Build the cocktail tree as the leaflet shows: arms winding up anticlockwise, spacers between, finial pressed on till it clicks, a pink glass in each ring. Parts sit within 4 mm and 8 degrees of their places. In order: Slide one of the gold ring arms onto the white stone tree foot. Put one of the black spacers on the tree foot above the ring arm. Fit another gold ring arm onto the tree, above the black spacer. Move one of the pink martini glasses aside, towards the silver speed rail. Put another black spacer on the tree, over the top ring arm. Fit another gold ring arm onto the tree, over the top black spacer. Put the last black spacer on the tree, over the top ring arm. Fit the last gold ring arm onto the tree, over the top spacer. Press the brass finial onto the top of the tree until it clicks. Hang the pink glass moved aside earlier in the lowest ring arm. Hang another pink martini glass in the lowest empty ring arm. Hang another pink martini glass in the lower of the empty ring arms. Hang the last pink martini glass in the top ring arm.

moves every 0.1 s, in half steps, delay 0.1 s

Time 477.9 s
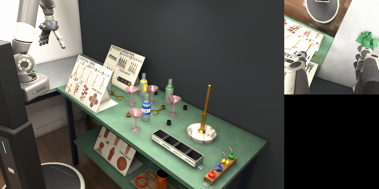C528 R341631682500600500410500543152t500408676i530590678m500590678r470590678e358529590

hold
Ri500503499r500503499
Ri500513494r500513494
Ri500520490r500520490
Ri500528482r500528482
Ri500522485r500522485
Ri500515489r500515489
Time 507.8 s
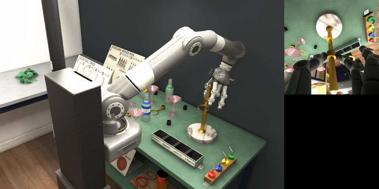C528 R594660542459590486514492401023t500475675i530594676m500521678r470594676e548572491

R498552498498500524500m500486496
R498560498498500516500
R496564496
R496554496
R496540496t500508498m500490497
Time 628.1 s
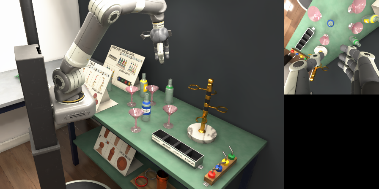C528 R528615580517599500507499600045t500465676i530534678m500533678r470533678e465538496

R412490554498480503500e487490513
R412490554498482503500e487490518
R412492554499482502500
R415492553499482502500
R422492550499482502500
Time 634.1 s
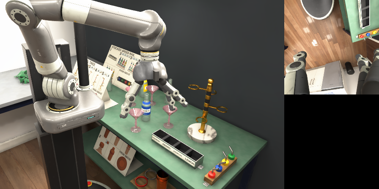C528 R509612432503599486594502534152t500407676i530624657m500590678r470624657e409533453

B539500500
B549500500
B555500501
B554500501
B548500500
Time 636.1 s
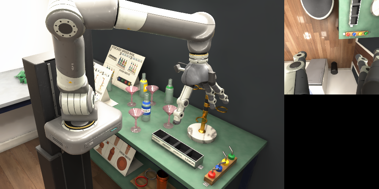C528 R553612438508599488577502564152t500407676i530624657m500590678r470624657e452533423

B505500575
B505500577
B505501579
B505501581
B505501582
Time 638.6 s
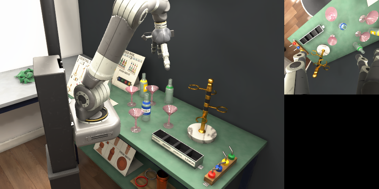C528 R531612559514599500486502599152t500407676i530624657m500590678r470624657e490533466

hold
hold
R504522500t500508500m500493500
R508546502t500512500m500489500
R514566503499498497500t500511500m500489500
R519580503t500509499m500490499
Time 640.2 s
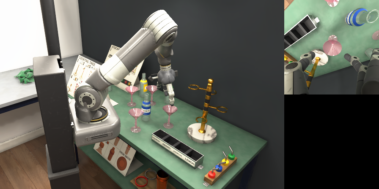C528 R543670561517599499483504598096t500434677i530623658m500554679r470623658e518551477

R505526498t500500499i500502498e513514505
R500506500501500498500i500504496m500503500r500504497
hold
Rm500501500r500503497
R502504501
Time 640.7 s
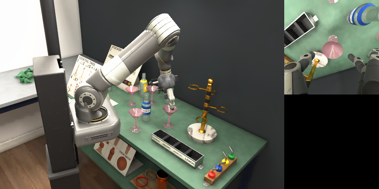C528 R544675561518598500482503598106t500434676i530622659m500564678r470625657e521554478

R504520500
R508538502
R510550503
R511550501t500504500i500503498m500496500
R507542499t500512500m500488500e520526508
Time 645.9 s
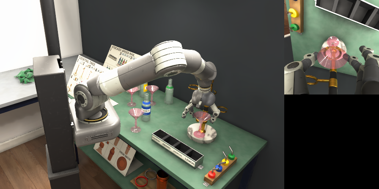C528 R585676522513598514415504552076t500448676i530594676m500548678r470595676e523568440

Rt500488500i500521488r500517490
Ri500518488r500515490
Ri500513490m500503500r500513490
Ri500508493r500510492
Rr500506495
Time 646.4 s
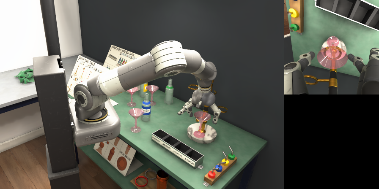C528 R585676522512598514415504552107t500433676i530621660m500563678r470620661e523568440

Ri500505496
hold
Rr500501499
hold
hold
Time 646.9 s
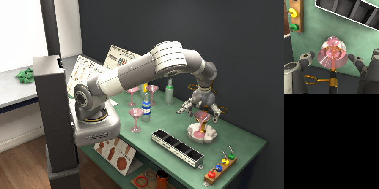C528 R585676522512598514415504552106t500434676i530625657m500564678r470624657e523568440

R494476499
R483452498497500501500
R460440504494500503500
R438440515490500506500
R421452526487500507500e471456525
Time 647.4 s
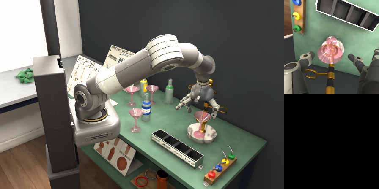C528 R580668522512599512415504553106t500434676i530625657m500564678r470625657e519562440

R405468534486500509500
R400480536485500510500
R397488537483500511500
R396494538483500511500
R396500538485500512500e504486549
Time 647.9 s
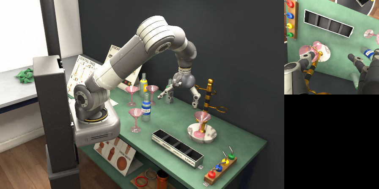C528 R552659531503600497415505552106t500434676i530625657m500564678r470625657e511549454

R397504537485500512500e510494550
R397508537485500512500e509496557
R396508538484500510500e511498560
R398508539484500510500
R399510537485500512500
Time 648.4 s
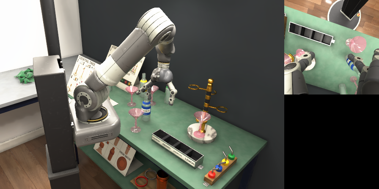C528 R525660541495598483414505551106t500434676i530625657m500564678r470625657e513547466

R401514534485500512500
R412532531488500510500
R425550526491500509500
R456556515495500506500
R483552507e528536528
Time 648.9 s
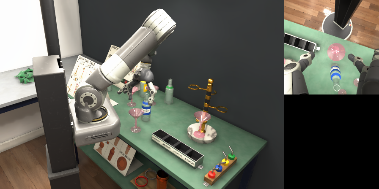C528 R499668549487594470414504551106t500434676i530625657m500564678r470625657e518552486

R495532502
hold
R500500500500500500500
hold
hold
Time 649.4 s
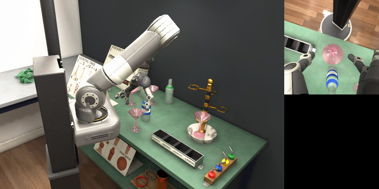C528 R497675550486594468414504551106t500434676i530625657m500564678r470625657e522557490

hold
hold
R500520500502500501500
R500542500
R500550500
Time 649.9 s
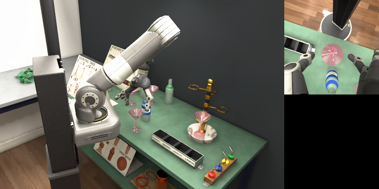C528 R497680550485594469414503551106t500434676i530625657m500564678r470625657e524560491

R500550500t500504500m500496500
R500542500t500512500m500488500
R501532498
R500518500t500509500m500488500
Rt500506500m500490500
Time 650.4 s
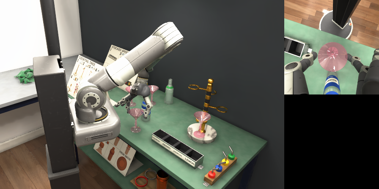C528 R497690550485594469414503551087t500443676i530625657m500554678r470625657e527565495

Rt500504500m500495500
Rt500505500m500495500
hold
Rt500505500
Rt500501500i500499500
Rt500504500i500497503m500492499r500497503
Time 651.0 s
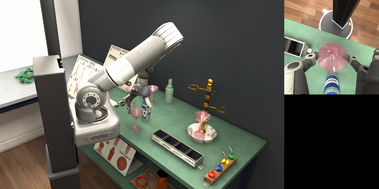C528 R497690550485594469414503551074t500449676i530624657m500546678r470625657e527565495

R500496500t500507499i500493506m500487498r500493506
R500474500t500508499i500493506m500486498r500493506e497490485
R501450498t500510499i500492506m500486498r500492506
R505434496500504500500i500492506r500492506
R512426490500508500500i500492506r500492506
R533430476499520502500i500492505r500492505
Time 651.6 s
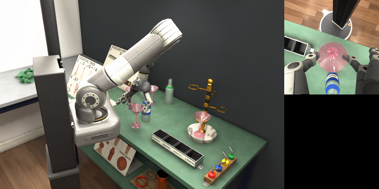C528 R498678550485594470415503553071t500450676i530614666m500545678r470614665e522557488

R554442461499534502500i500492505r500492505
R570462449499542502500i500492505r500492505e485482420
R577478443500546500500i500492505r500492505e490492425
R580486442498548499500i500492504r500492505
R580486442497548501500
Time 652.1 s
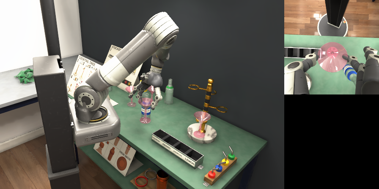C528 R513667539476594477435502576071t500450676i530603673m500545678r470604672e518552470

R580486442500548500500
R578486442498548499500i500496501r500499500
R576484441498548499500e488502453
R579484444500548500500
R580486442500548500500r500498501
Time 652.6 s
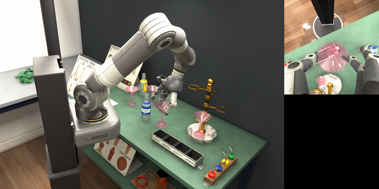C528 R535662523467594490478503597071t500450676i530595676m500545678r470598675e514550455

R578486442498548499500
R575484442498548499500
R577484443498548499500
R577486443500546500500e500514470
R577486443500546500500e502518470
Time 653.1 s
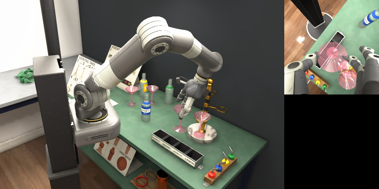C528 R557658507466594506525503597071t500450676i530594676m500545678r470596676e511552446

R577484443500548500500e504516475
R578484446498548499500
R580488456498548499500
R584492469501548498500
R590494495501546498500
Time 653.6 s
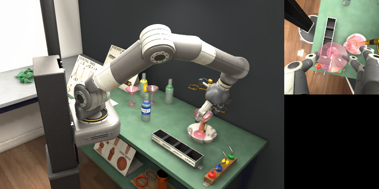C528 R581654492473594522570503572071t500450676i530594676m500545678r470596676e515558440

R594498522498544499500
R589504549498538499500e550542533
R582508568499532497500
R575510577499526497500
R571508585501522498500
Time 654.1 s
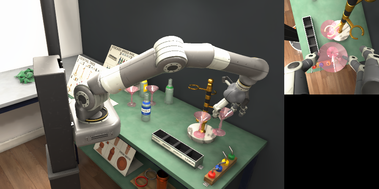C528 R604655500482594529590504543071t500450676i530594676m500545678r470596676e526567447

R565506588502518496500
R553504584500512496500
R535502570
R523500555
R513500532501500498500
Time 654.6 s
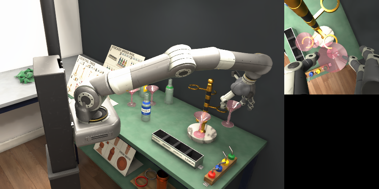C528 R620656522487594531595504530071t500450676i530594676m500545678r470596676e537579466

R506500514
hold
hold
hold
hold
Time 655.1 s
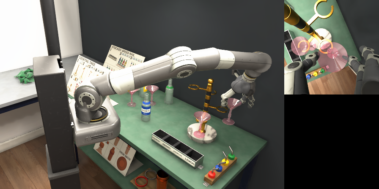C528 R622656526487594531595503530071t500450676i530594676m500545678r470596676e539582470

R491500509502500501500
R480504517504500502500
R469504520
R463504519e487476477
R467512516
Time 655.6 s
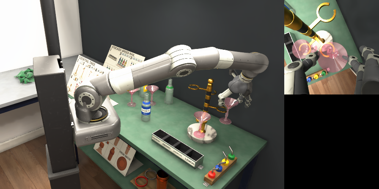C528 R618657529486593533595503530071t500450676i530594676m500545678r470596676e537579468

R477524510
R488530505
R495528502t500506500m500489499
R500516500t500502500m500496500
R500504500t500499500m500501500
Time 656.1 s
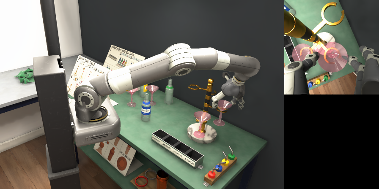C528 R613664532487593533595503530070t500451676i530594676m500545678r470596676e536578464

Rt500497500m500502500
R498500499t500497500m500504500
Rt500496500m500504500
Rt500488500i500514493m500514500r500514492
Rt500485500i500520489m500516500r500517490
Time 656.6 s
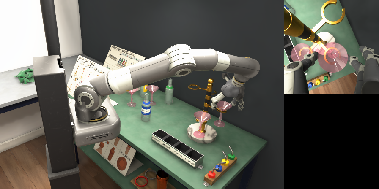C528 R613664532487593533595503530076t500448676i530594676m500548678r470596676e536578464

Rt500488500r500516490
Ri500518488r500516489
Ri500511492r500513490
Ri500509493r500510492
Ri500504496
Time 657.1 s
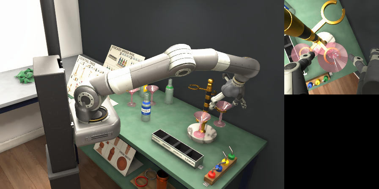C528 R613664532487593533595503530106t500434676i530621660m500564678r470621660e536578464

Rr500505496
hold
Ri500501499r500503497
hold
hold
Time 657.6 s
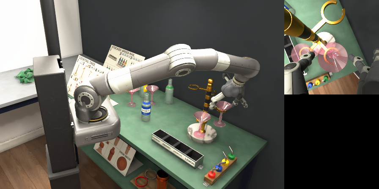C528 R613664532487593533595503530106t500434676i530624657m500564678r470625657e536578464

R500476496499498502500
R497452492499496502500
R483434502498490499500
R466426518496482498500
R447430537495474497500
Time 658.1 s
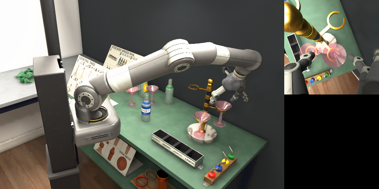C528 R610653532485594531594503535106t500434676i530624657m500564678r470625657e534574465

R436440550495470497500e477460522
R430444556494468499500e478466525
R427446557494466499500
R426448559495466497500
R425452558495466497500
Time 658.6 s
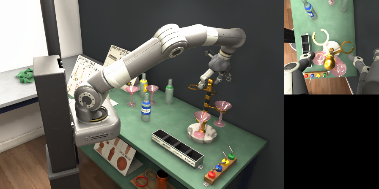C528 R591636546480596521579503561106t500434676i530624657m500564678r470625657e527562472

R423462561495466497500
R421474565495464497500
R416490565496462495500
R416504565496462495500e486488527
R417518563497464496500
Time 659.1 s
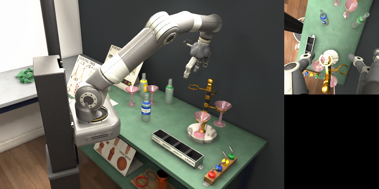C528 R566630565479598508550504587106t500434676i530624657m500564678r470625657e519553483

R420530562498464495500
R419532564498464495500
R419530564498464495500
R421532560499464493500
R421534560499466493500e497508541
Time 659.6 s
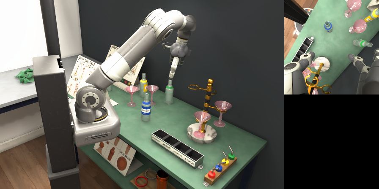C528 R546637581483599499520504598106t500434676i530624657m500564678r470625657e517552491

R418534561501466494500e497512544
R420534562501464494500e496512547
R420532562501464494500
R418532561501464494500
R419534559503464495500
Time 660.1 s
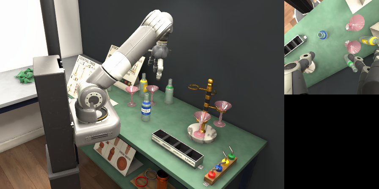C528 R523647598490599494486504599106t500434676i530624657m500564678r470625657e516555505

R421532560503466495500
R419532559504466493500e486522558
R418534561504464493500
R418534561505464496500
R425538558505466496500
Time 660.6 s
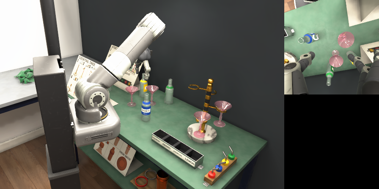C528 R499658616499600494450504586106t500434676i530624657m500564678r470625657e509562526

R435552547505470496500
R451566538505478496500
R474566520504488497500e503536529
R490554506503494499500
R498530499502498501500
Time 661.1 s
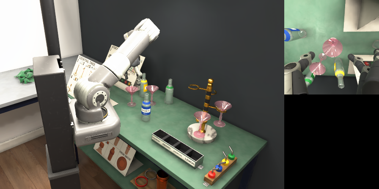C528 R487673625503600496435505576106t500434676i530624657m500564678r470625657e506570536

hold
hold
hold
hold
hold
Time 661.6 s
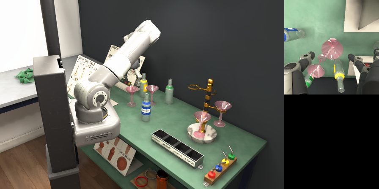C528 R487675625502600497435504576106t500434676i530624657m500564678r470625657e507572537

hold
hold
R501500498
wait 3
R499520497
R500542496
R502552496
R501550498502498501500t500504500m500496500
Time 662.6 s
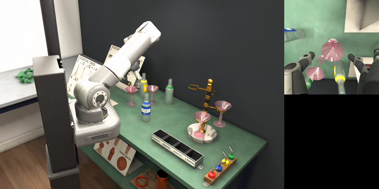C528 R487681624502600497435504576106t500434676i530624657m500564678r470625657e508575538

R498542499t500512500m500488500
R501534498m500488500
R501518498t500509500m500488500
Rt500505500m500490500
Rt500504500m500495500
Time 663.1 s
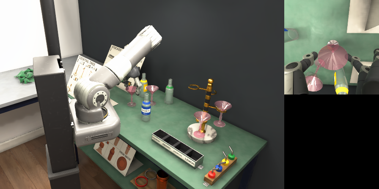C528 R487690624502600497435503576082t500445676i530624657m500551678r470625657e510578540

Rt500505500m500495500
hold
Rt500499500m500499500
Rt500502500i500499501m500494500r500498502
Rt500506500i500495505m500489499r500493506
R500496500t500509499i500493506m500486498e505504498
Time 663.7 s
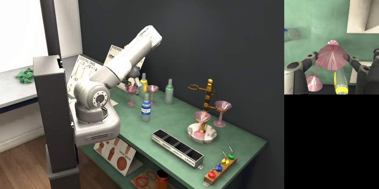C528 R487690624502600498435503576076t500447676i530624657m500547678r470625657e510578540

R501476498i500493506m500488498r500492506
R507452495t500510499i500492506m500487498r500492506
R517432484500502500500i500492506r500492506
R530422473i500492506r500492505
R548426460i500492505r500492505
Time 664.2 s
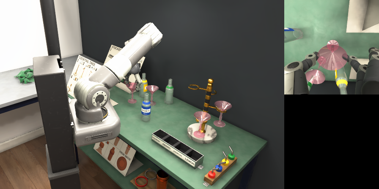C528 R489681623502600498435503576072t500449676i530614665m500544678r470613666e510573535

R563434449498502499500i500492505r500492505e518458435
R569440441498504499500i500493504r500492505
R570444440i500493504r500492505
R570444440
R570442440499502502500i500495502r500496502
